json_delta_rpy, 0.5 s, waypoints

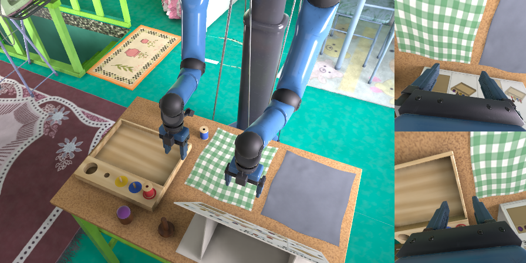R 499 -108 99, 11 2 -99, 2 100 3, 56. L 541 167 117, 0 0 -100, 0 100 0, 94. Base. Camera 1081 304 1056, -56 -31 -77, -44 90 -4

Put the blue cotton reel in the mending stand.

{"right": {"position": {"x": -173.8, "y": 30.4, "z": -18.9}, "rotation": {"roll": -1.7, "pitch": -5.3, "yaw": 31.6}, "grip": 0.70}, "left": {"rotation": {"roll": 0.0, "pitch": -0.1, "yaw": 0.0}}}
